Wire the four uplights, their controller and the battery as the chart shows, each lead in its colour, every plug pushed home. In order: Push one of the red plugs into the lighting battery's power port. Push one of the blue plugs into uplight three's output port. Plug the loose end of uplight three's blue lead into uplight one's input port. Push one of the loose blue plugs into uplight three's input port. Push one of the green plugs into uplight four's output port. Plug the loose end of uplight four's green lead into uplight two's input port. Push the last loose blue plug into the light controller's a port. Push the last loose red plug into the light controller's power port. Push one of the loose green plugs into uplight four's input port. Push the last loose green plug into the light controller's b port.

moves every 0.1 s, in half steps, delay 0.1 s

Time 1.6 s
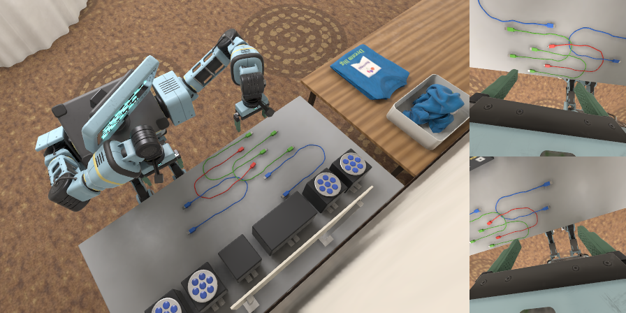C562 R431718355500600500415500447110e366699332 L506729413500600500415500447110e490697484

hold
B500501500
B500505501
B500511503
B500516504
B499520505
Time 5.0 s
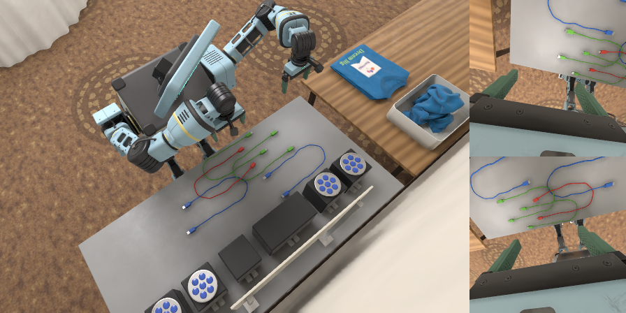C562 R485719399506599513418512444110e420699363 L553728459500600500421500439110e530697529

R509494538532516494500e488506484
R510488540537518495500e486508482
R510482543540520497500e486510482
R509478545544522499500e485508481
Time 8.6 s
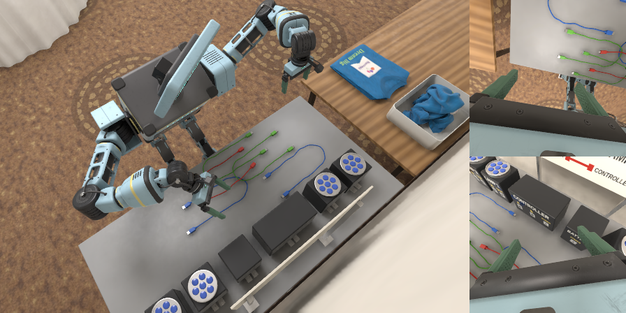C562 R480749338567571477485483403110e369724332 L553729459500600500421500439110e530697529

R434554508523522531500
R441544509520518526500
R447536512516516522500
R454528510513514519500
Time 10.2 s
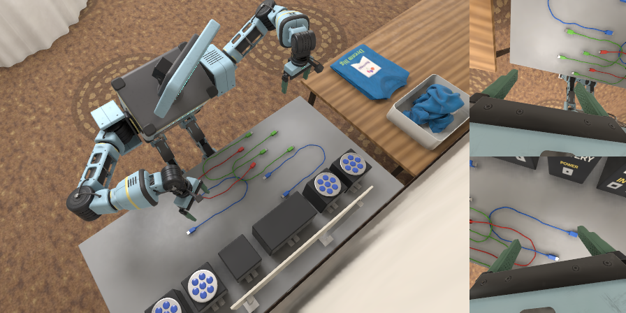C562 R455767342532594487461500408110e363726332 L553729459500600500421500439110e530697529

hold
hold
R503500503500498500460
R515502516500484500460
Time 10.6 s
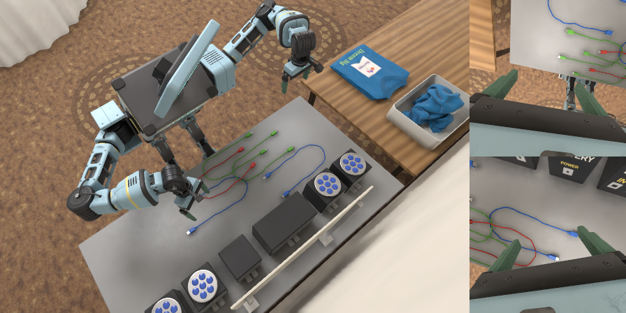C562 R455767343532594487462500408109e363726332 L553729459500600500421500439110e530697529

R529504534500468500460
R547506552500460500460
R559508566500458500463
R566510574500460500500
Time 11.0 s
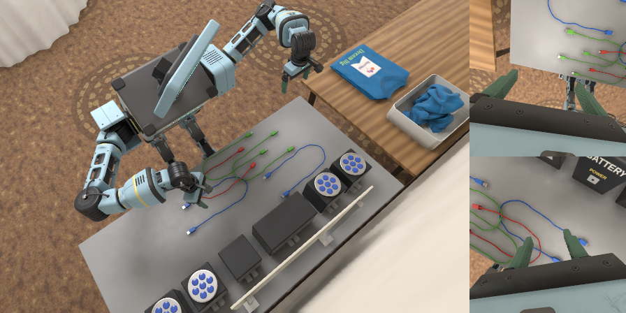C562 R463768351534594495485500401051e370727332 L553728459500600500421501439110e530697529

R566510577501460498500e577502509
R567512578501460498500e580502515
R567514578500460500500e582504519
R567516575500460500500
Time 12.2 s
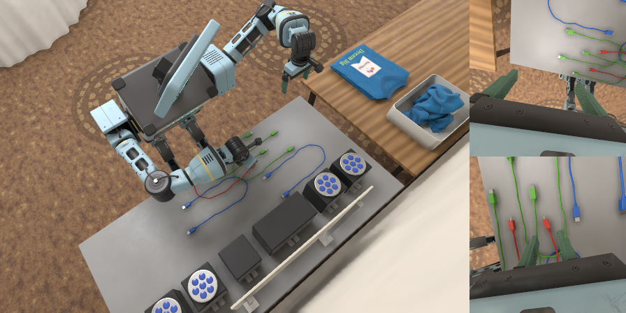C562 R506784400524594524570500429036e422737351 L553729459500600500421501439110e530697529

R512536513500484500500
R505520504
hold
hold
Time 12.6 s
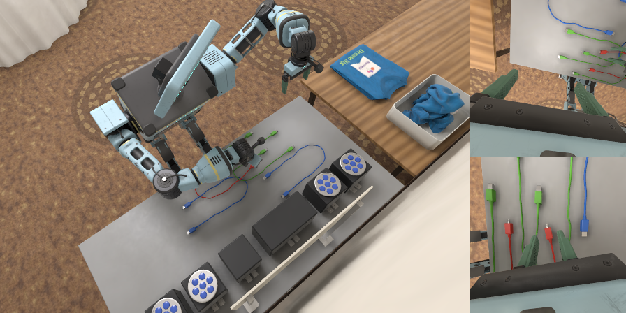C562 R509791403521594527578501437036e427743355 L553729459500600500421501439110e530697529

hold
R498518499500500500489
R497536500500498500500
R499544502
R500546500e497518500
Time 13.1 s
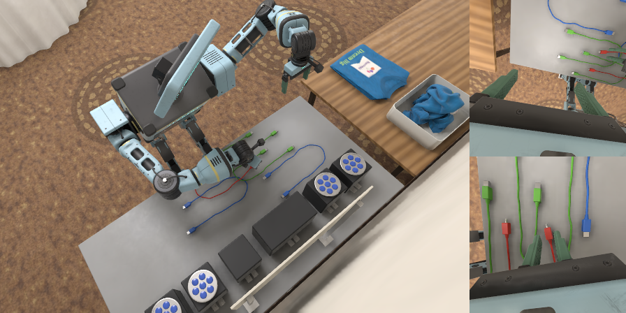C562 R508794403521594527578501437025e427745355 L553729459500600500421500439110e530697529

R500538500
R500524500
R500512500
hold
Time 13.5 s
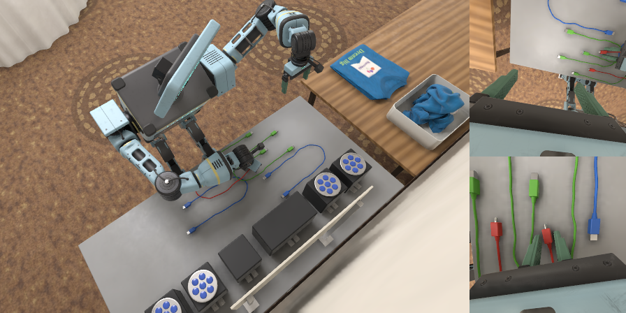C562 R509802403521594527578500437025e427749356 L553729459500600500421500439110e530697529

hold
R500500500500500500475
hold
hold
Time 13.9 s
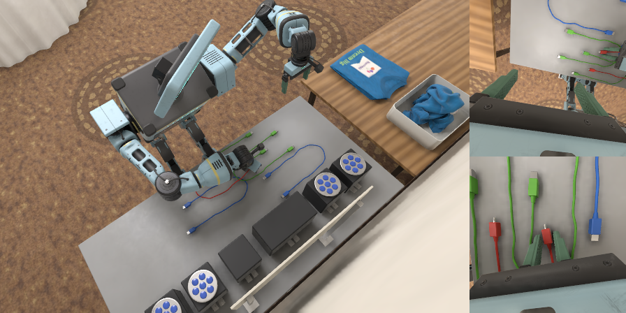C562 R509803403521594527578500437016e427749356 L553729459500600500421500439110e530697529

hold
R498498499
R497480495500506500500
R494458489501514498500
R484446470501528498500
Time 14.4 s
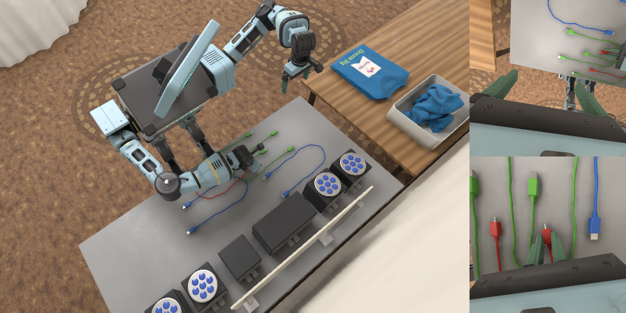C562 R508801402522594527577500436015e426748355 L553729459500600500421500439110e530697529

R474444448501544498500
R466452436501550498500e446462455
R461462426501550498500e436466454
R460472422501550498500e435476459
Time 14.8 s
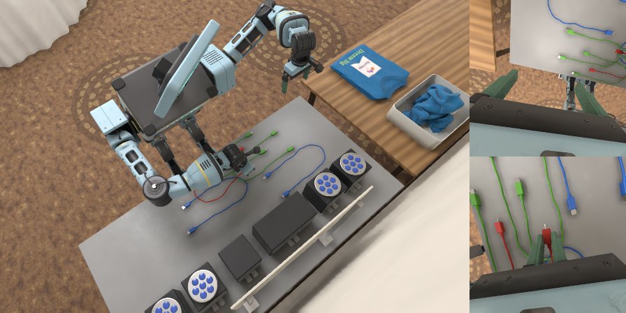C562 R503790393530593520555500416015e417741347 L553729459500600500421500439110e530697529

R458478418501550498500e438484464
R456486416501550498500e436486467
R459490416501550498500
R458494415498550499500
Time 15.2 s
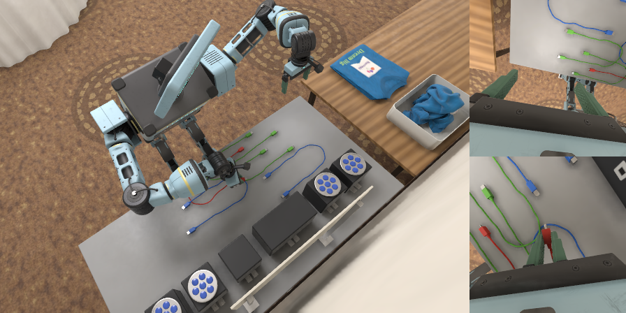C562 R494785375537593508519501402015e403737338 L553729459500600500421500439110e530697529

R458500415498550499500
R459502416500550500500
R461506415500550500500e452494487
R461510415498550499500e454498489
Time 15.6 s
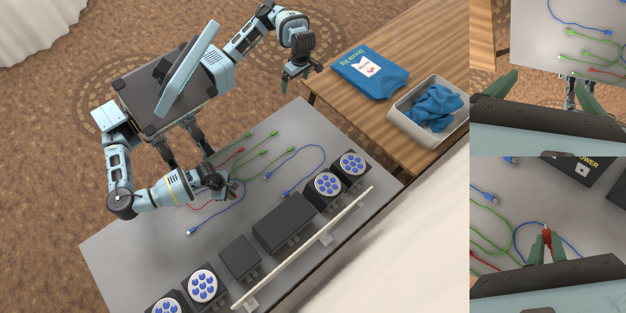C562 R484784356538592493481500402015e390736334 L553728459500600500421500439110e530697529

R462514416497550497500e460502491
R466520414498550499500e473506495
R470522415498550499500e477508496
R479528421498550499500e496510499
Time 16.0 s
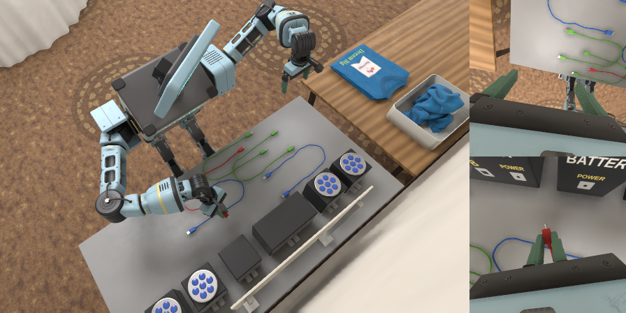C562 R476787337534591478445500416015e382736332 L553728459500600500421500439110e530697529

R491530428498546499500
R505522446497530500500
R513514464497514500500
R510506482
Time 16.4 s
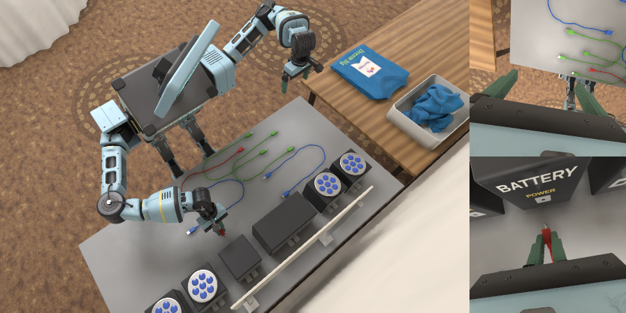C562 R474793321526591468421500438015e383739332 L553729459500600500421500439110e530697529

R504502495
hold
hold
R509498487
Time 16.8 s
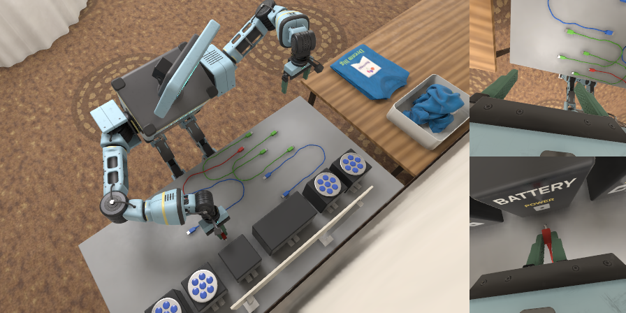C562 R475794319525591467420500440015e384739333 L553729459500600500421500439110e530697529

R518496473501500498500
R520498475
R514500481
R509500487
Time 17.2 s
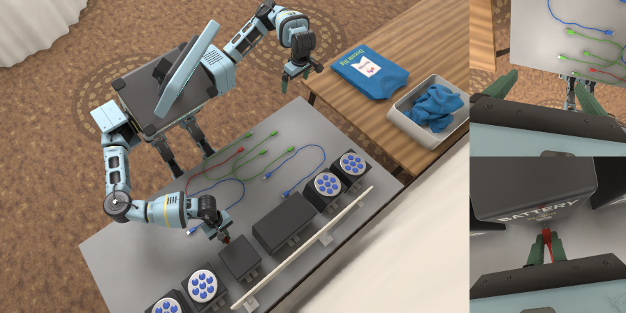C562 R479793314526591467420501440015e387740333 L553729459500600500421500439110e530697529

R506500490
R505502491
R505504494
R505502491
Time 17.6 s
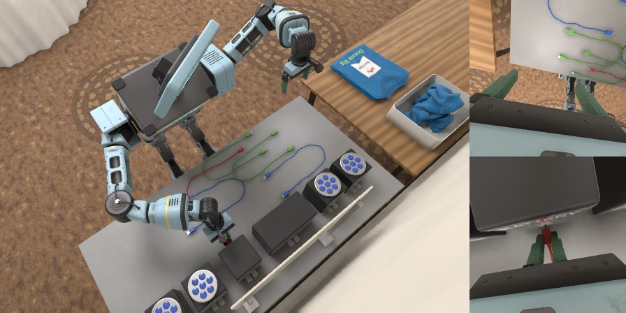C562 R480794312526591467420501440015e388740333 L553728459500600500421500439110e530697529

R509502487
R514502481
R517502478
R513502482
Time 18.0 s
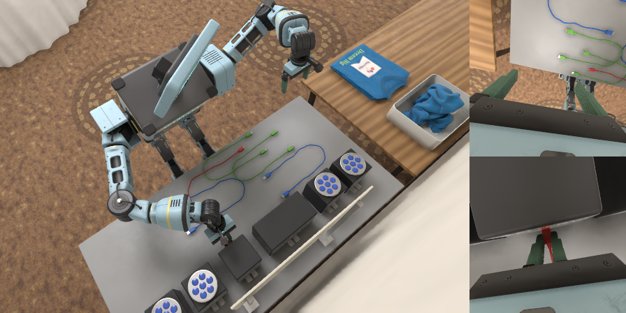C562 R481794311525591468420501440015e390741334 L553728460500600500421500439110e530697529

hold
hold
R505502491e496492499
R500502500
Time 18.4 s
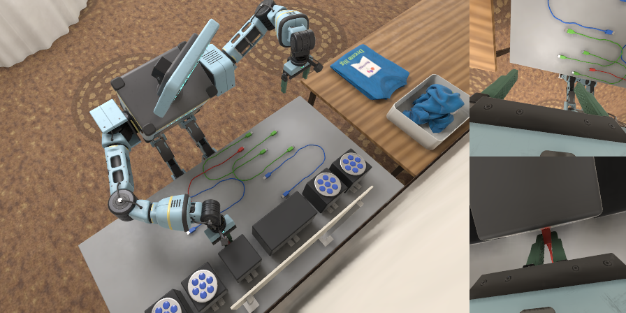C562 R481794311525592468420501440015e391741334 L553728460500600500421500439110e530697529

R499502502
hold
hold
hold
